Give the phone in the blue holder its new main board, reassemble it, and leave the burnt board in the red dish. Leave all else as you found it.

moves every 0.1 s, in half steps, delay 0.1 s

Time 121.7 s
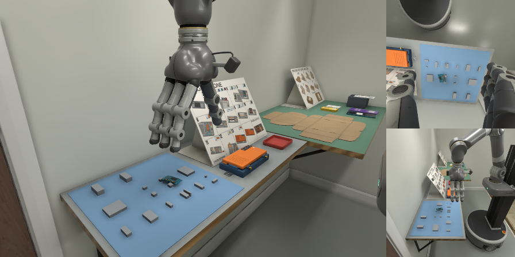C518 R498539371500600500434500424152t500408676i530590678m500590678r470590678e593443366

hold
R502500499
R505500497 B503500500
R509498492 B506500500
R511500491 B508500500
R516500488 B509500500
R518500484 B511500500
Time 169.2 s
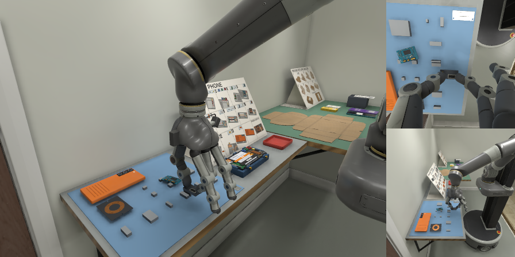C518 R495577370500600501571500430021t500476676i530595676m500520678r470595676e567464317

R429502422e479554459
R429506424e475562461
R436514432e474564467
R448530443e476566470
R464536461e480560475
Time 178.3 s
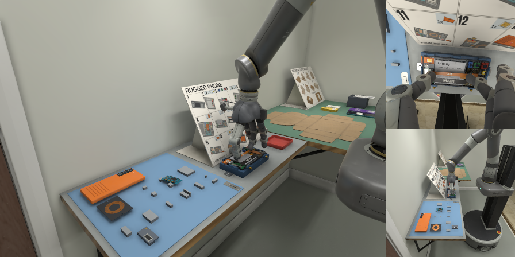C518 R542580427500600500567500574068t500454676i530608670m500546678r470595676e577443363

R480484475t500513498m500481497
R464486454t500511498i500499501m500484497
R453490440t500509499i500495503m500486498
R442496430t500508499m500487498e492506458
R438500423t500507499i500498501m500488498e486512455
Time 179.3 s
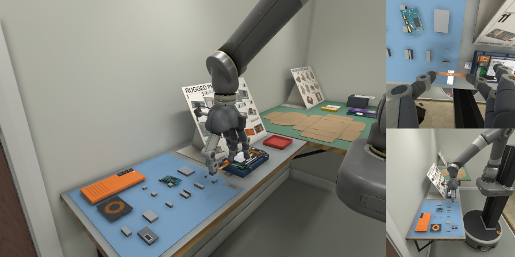C518 R515577394500600501567499574069t500454676i530602673m500546678r470595676e575447343

R437500422r500502499
R437500422i500498501r500502499
R435500423
R438508423i500501500r500502499
R442518427i500501499
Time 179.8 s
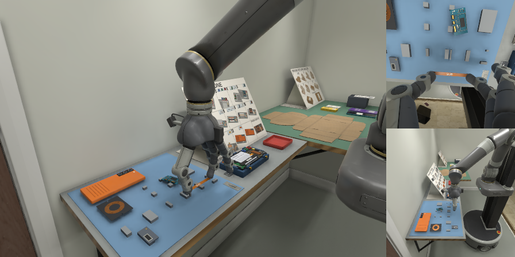C518 R498577373500600501567499574069t500454676i530598675m500546678r470597675e569454332

R454530442
R467538462e470536474
R482536483
R494528494
R500518500
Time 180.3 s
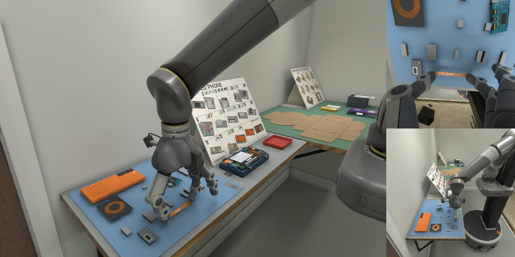C518 R488585361501600501567499574069t500454676i530599674m500546678r470599674e563461326

R503512501
R500506500
R500502500
hold
hold
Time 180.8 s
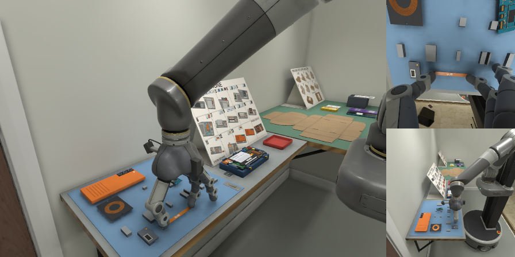C518 R488588361500600500567500574069t500454676i530599674m500546678r470599674e562463326

Rt500505500i500501500r500502499
Rt500503500i500507496m500494499r500508496
Rt500499500i500515491m500499500r500516490
Rt500496500i500516490m500502500r500516490
Rt500495500i500515490m500503500r500516489
Ri500511492r500512491
Rt500498500i500509493r500508493
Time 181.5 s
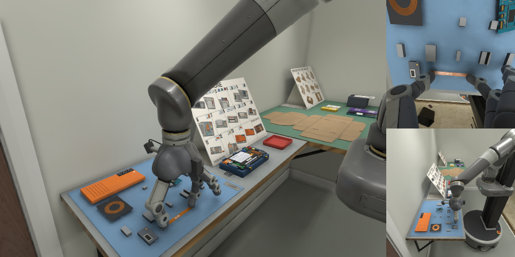C518 R488588361500600500567500574073t500451676i530617663m500547678r470618662e562462326

hold
hold
hold
R501490502
R502478503r500501500
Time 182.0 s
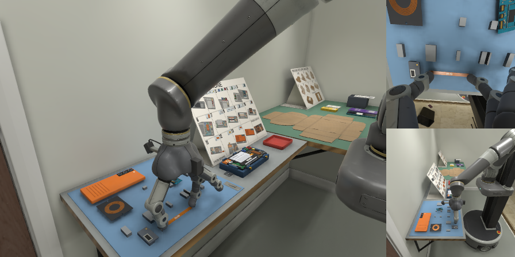C518 R488588361500600500567500574075t500449676i530624657m500548678r470624657e562462326

R509464511
R521456522
R542460544
R563470567499502498500
R572484577
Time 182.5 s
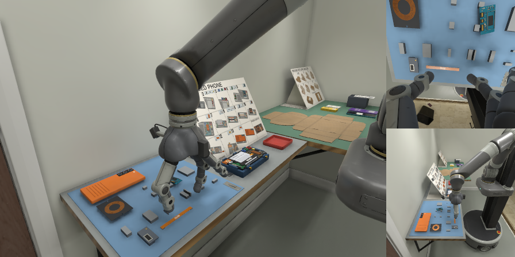C518 R493579366499600500567500574075t500449676i530624657m500548678r470625657e568456330

R573494579
R575500581502502499500
R577500581
R577500581
R574500581499502498500e519482538
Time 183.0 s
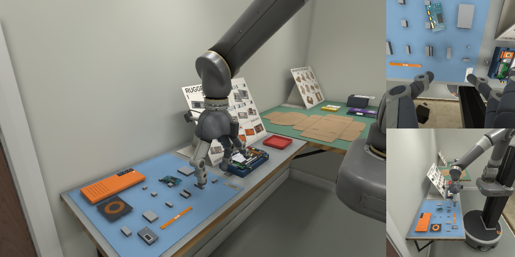C518 R514577388499600500568501573075t500449676i530624657m500548678r470625657e577446343

R574500581
R574500581502502499500
R574500581
R572500577502502499500
R562504565
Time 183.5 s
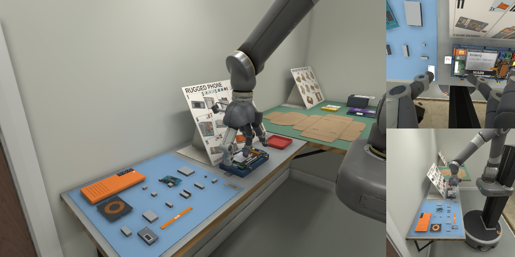C518 R535577411499600499569501572075t500449676i530624657m500548678r470625657e582441355

R549508552
R530512533
R515514516501502497500
R504510507
hold
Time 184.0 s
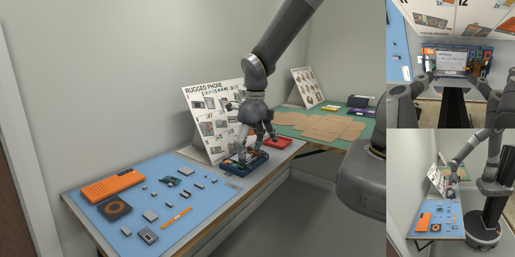C518 R546579423500600499570501571075t500449676i530624657m500548678r470625657e582441362

hold
hold
R500504500
R500508500
R500510500
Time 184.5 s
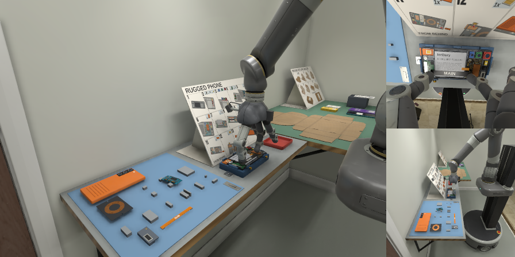C518 R546580423500600500570500571075t500449676i530624657m500548678r470625657e580442362

R501510502
R501508502
R500504500
R499502498
hold
hold
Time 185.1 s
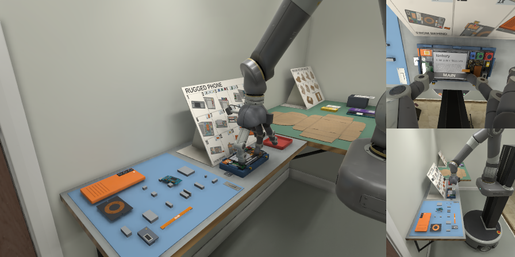C518 R546582423500600500570500571075t500450676i530624657m500549678r470625657e578442362

Rt500504500m500496500
Rt500505500m500495500
hold
Rt500505500
Rt500505500m500495500
Rt500505500m500495500
Rt500503500
Rt500509499i500496503m500485498r500497503
Rt500516497i500493506m500475495r500493506
Rt500519496i500493506m500471493r500492507
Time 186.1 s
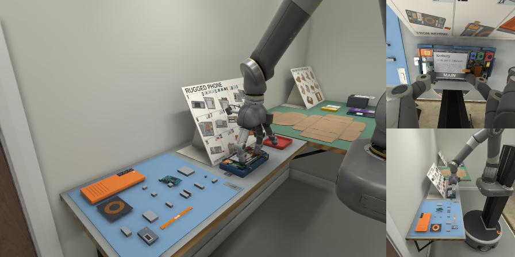C518 R546582423500600500570500571068t500454676i530622659m500546678r470624658e578442362

Ri500492506r500492506
Ri500492506r500492506
Ri500492506m500471494r500492506
Ri500492505r500492505
Ri500492505r500492505
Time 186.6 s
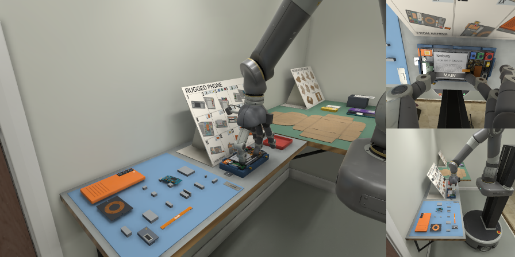C518 R546582423500600500570500571068t500454676i530611668m500546678r470612668e578442362

hold
R500500500i500493504r500494503
R500496500
R501494502i500495503r500495503
R501492502i500497502r500494503
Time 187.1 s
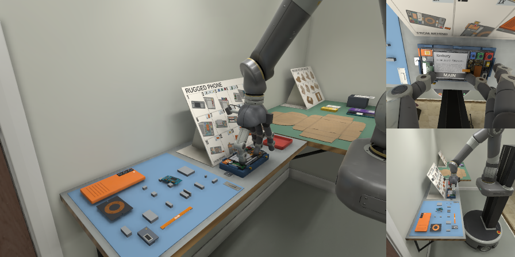C518 R546581423500600500570500571068t500454676i530600674m500546678r470601673e579442362

R500492500
R500490500
Ri500501499r500498501
R500498500
hold
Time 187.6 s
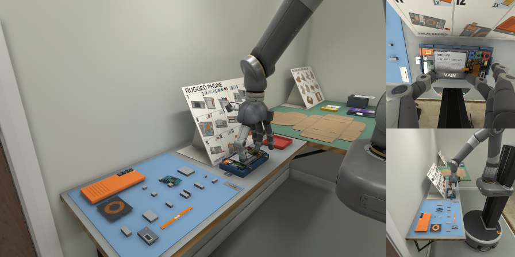C518 R546580423500600500570500571068t500454676i530599675m500546678r470596676e581441362

Ri500498500r500499500
R499498498t500516497i500497501m500474494r500499500
R491492489t500513498i500496501m500479496r500499500
R480486475t500511498i500497501m500482497
R465486456t500509499m500485498
R453490440t500508499m500487498
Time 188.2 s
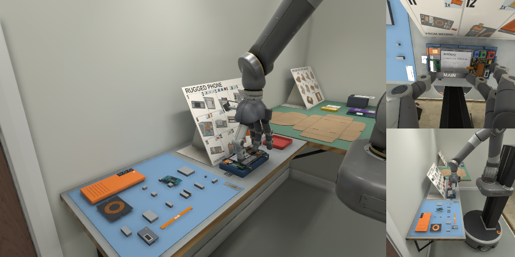C518 R542577418500600500570500571068t500454676i530595676m500546678r470594676e583441359

R444496429t500507499m500488498e498504459
R439500422m500489498e491508456
R437500419t500506499m500489499e491510456
R437500419m500490499
R437500422i500501500r500501500
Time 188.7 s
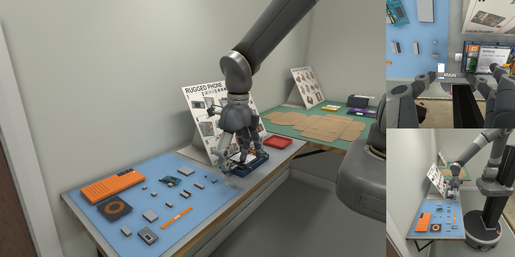C518 R525577396501600500570499571070t500454676i530595676m500547678r470594676e581443347

R438500421t500506499r500502499
R438500421i500502499r500502499
R438500421i500502499m500490499r500502499
R437500422r500502499
R437502422t500506499i500502499r500502499
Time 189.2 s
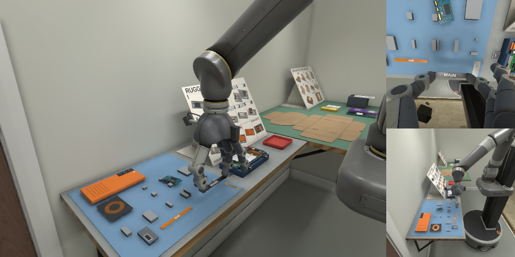C518 R509577377501600500570499571070t500453676i530597675m500546678r470597675e577448337

R439508422r500502499
R442516427
R454530442499498503500
R470540460
R486536481
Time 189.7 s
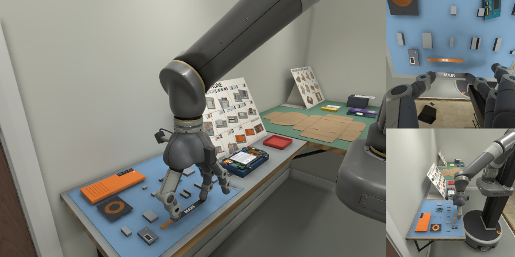C518 R494583357501600500570499572068t500454676i530598674m500545678r470598675e569458325

R495528496
R498520501
R500514500i500502499m500492499r500501499
hold
hold
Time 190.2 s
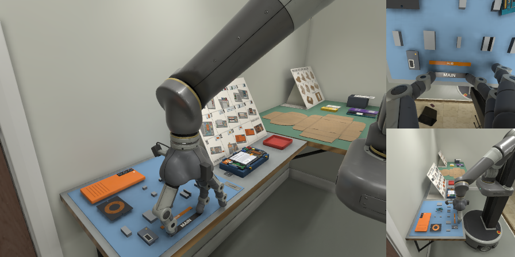C518 R493588356500600500570500572068t500454676i530599674m500545678r470599674e566460324

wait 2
Rt500504500i500503499m500493499r500503499
Rt500501500i500512493m500497499r500511494
Rt500497500i500519488m500501500r500521487
Rt500496500i500518487m500503500r500519487
Rt500495500i500514489m500504500r500515489
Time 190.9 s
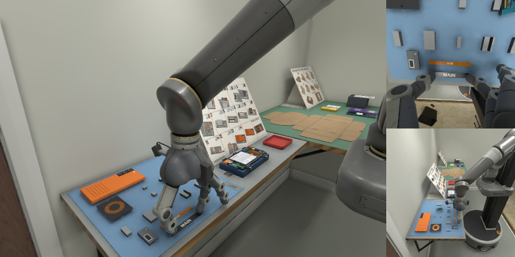C518 R493588356500600500570500572069t500453676i530610668m500545678r470610668e566460325

Rt500497500i500508493m500503500
hold
hold
hold
hold
R501492502500502500500
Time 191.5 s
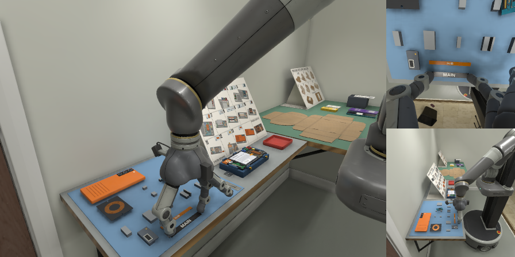C518 R493588356500600500570500572076t500449676i530624657m500548678r470624657e566460325

R501484502500504500500t500504500m500496500
R505474504500510500500t500512500m500488500e513494494
R508466509500518500500t500512500m500488500
R518464524500526500500t500501500m500498500
R526466541500532500500t500509498i500498503m500487497r500499501
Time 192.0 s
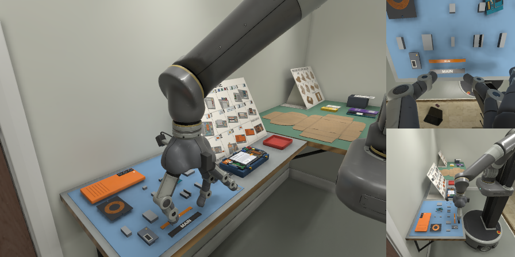C518 R494581358499600500577500564057t500458676i530624657m500539678r470624657e569458324

R534474550499534498500t500504500i500501500m500497500r500500499
R539484554499534498500t500510498i500498502m500486497r500499501
R539494558502536499500t500520495i500493506m500474492r500496504
R540498560502536499500t500500501i500500499m500503501r500504496
R539500558502536499500r500503497
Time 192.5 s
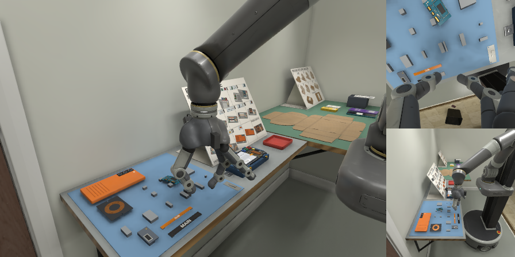C518 R504577372500600500594500535024t500471673i530621660m500519673r470621660e574454327

R539500558500536500500i500505496
R541500557500536500500t500495501m500507501
R541500557502536499500
R541500557502534499500
R539500558500534500500
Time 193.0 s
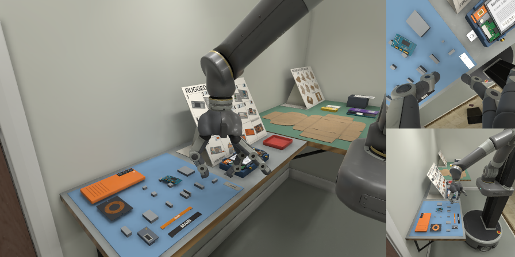C518 R515577388500600500600500500048t500463676i530625656m500535678r470625657e574453329

R540500560500536500500
R542500559501536497500
R541500557501536497500
R539500558500536500500
R539500558500536500500
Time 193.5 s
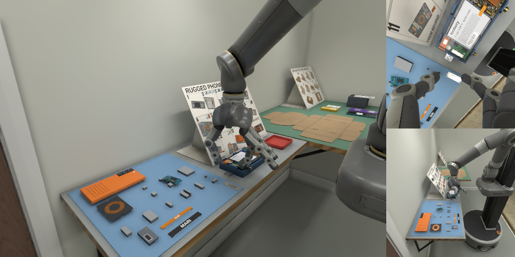C518 R527577404500600500594500466048t500463676i530625657m500535678r470625657e570453333

R539500558502534499500
R538502556502534499500
R539504554500534500500
R534506547500530500500
R526508538502522499500
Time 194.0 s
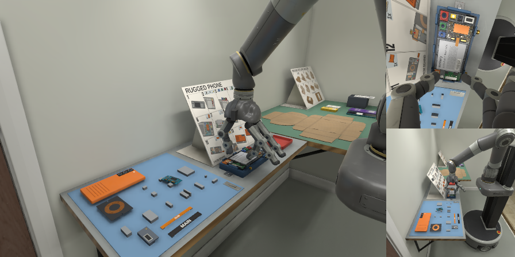C518 R538577421500600499576500436048t500463676i530625657m500535678r470625657e562456340

R514512522502514499500
R505514508500508500500
hold
R501502502
hold
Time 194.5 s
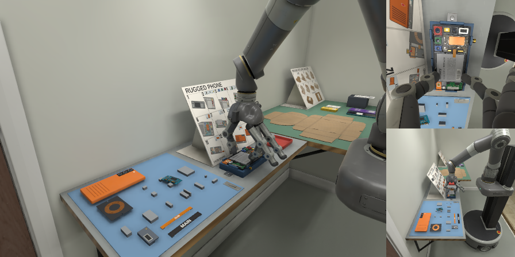C518 R540580424500600500571500430048t500463676i530625657m500535678r470625657e558458342

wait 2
R500504500
R500508500
R501510502
R502510499
R500508500
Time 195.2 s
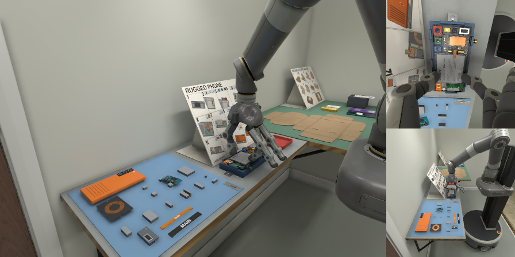C518 R540581424500600500571500430048t500463676i530625657m500535678r470625657e557459343

R500504500
hold
R500502500t500499500
hold
Rt500498500
Rt500503500m500496500
Rt500504500m500495500
hold
Rt500505500m500495500
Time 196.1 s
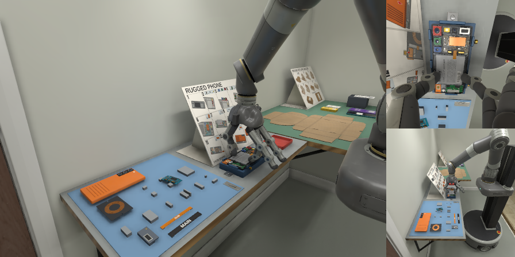C518 R540582424500600500571500430045t500465676i530625657m500534678r470625657e557459343

Rt500504500m500495500
Rt500504500m500495500
Rt500501500m500497499
Rt500504499i500498502m500493498r500497503
Ri500494505m500492498r500493506
Ri500493506
Rt500504499i500493506r500493506
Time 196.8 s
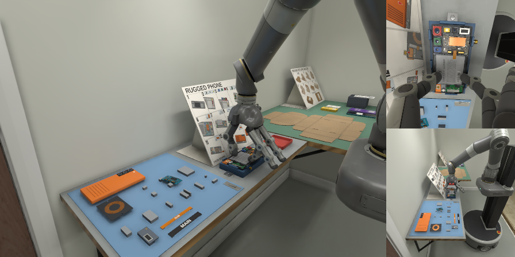C518 R540582424500600500572500430041t500467676i530623659m500532678r470622659e557459343

Rt500504499i500493506m500491498r500493506
Rt500505499i500493505m500490498r500492506
Rt500506498m500489497r500495504
R498496501i500495503r500496503
R500490500i500493505r500496503
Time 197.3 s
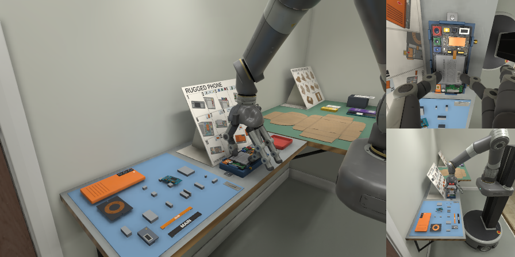C518 R540582424500600500572500430040t500468676i530611668m500531678r470612668e557459343

R500484500i500492505r500497502
R499484498
R494484490i500498501
R487484480i500497501
R474488459
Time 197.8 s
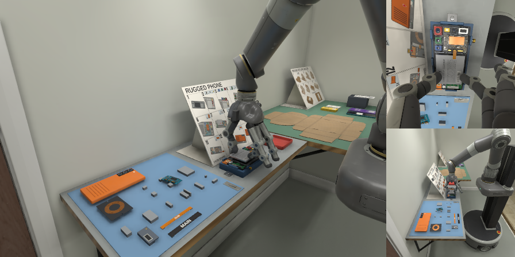C518 R540579423500600500571500430040t500468675i530603673m500531678r470606671e559458341

R462492444i500496502r500502499
R452496428i500495502
R448498417
R446500414e523516438
R443500413i500497501e522516446
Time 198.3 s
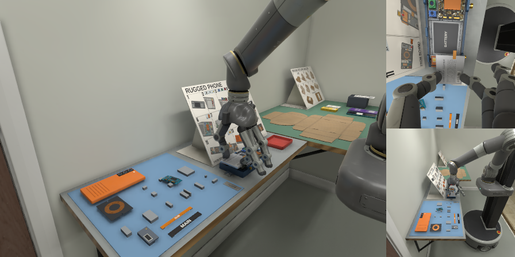C518 R529577407500600500571500430040t500468675i530597675m500531678r470607671e564461327

R442500416e519518448
R444500415e517522452
R444506415e514524455
R449514419
R458526434
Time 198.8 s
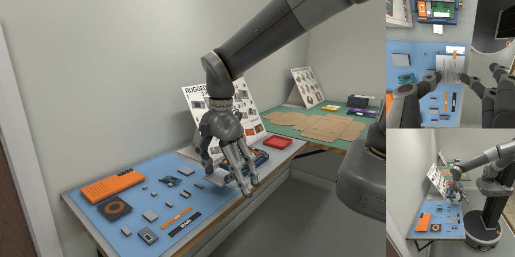C518 R512578380500600500571500430040t500468675i530594676m500531678r470608670e569469310

R470538453
R483536477
R494528494
R500520500
R502514499
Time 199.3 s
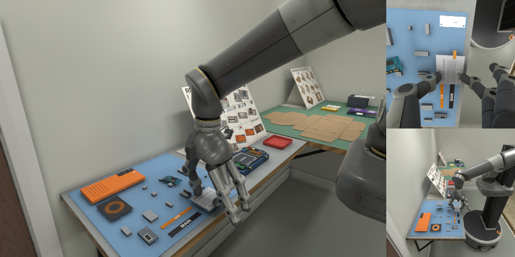C518 R506586372500600500571500430040t500468675i530594676m500531678r470608670e566475306

R500506500
hold
hold
hold
Rt500505499i500503499m500491498r500502499
Rt500501500i500513493m500496499r500508494
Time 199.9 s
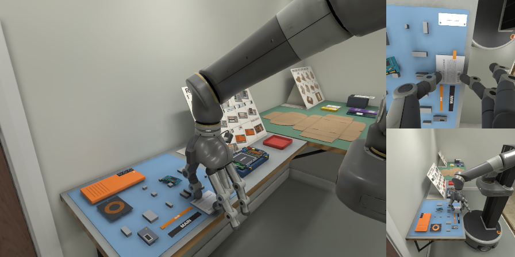C518 R506587371500600500572500430040t500468675i530595676m500531678r470608670e566475306

Rt500497500i500521488m500502500r500511491
Rt500495500i500526483m500504500
Rt500495500r500509493
Ri500511491r500507495
Rr500506495
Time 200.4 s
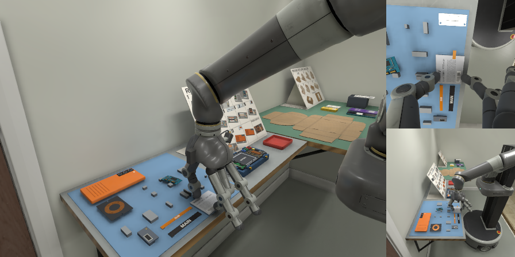C518 R506587371500600500571500430047t500464676i530622659m500534678r470615665e566475306

Rr500505496
Rr500506494
hold
hold
R500492500
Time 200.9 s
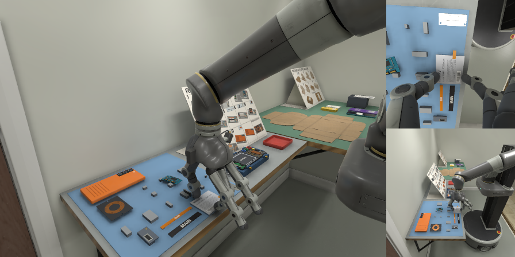C518 R506587371500600500571500430049t500463676i530625656m500535678r470624657e566475306

R502480503t500504500m500496500
R509466511t500512500m500489500
R518458522m500489500
R536460546t500512500m500489500
R553470568t500503499i500499501m500495499r500500501
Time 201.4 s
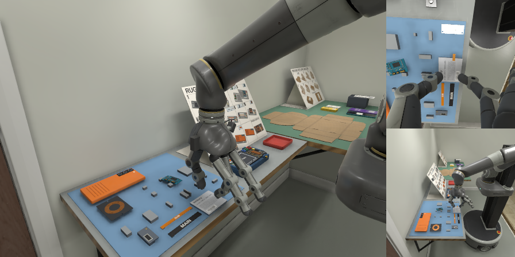C518 R509580375500600500572500430030t500472676i530625656m500526678r470624657e569471308

R562484579t500512496i500495505m500481493r500498503
R564496583t500502500i500500501m500499500r500500501
R566500586t500511497i500497503m500485495r500497503
R566500586t500498502i500502498m500506504r500501499e487472555
R568498585t500505499i500500499m500492498r500499500e488472560
